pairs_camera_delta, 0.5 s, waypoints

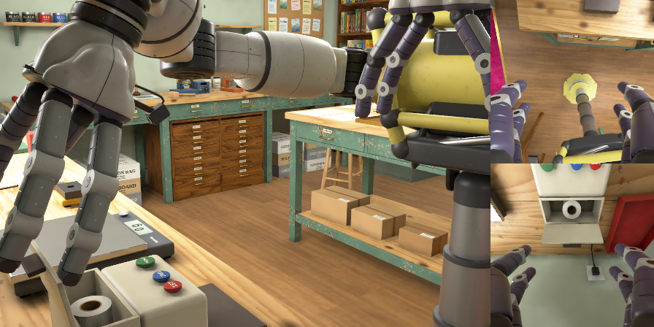R -255 68 557, -38 92 -5, 57 19 -80, 191, tips 30 -106 235, 29 110 234, -29 104 235, -29 -104 235. L 298 -83 768, 1 97 24, -61 -18 77, 202, tips 29 117 235, 29 -117 234, -29 -117 234, -29 117 234. Camera 423, -1 -97 -24

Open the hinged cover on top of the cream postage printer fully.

R: position x=+65 y=-56 z=+32 rotation rx=+2.5 ry=+1.2 rz=-3.5 grip=-3 thumb thumb_x=+0 thumb_y=-1 thumb_z=+0 index index_x=+0 index_y=-4 index_z=+0 middle middle_x=+0 middle_y=+2 middle_z=+0 ring ring_x=+0 ring_y=-2 ring_z=+0 | L: position x=+0 y=+0 z=+0 rotation rx=+0.0 ry=+0.0 rz=+0.1
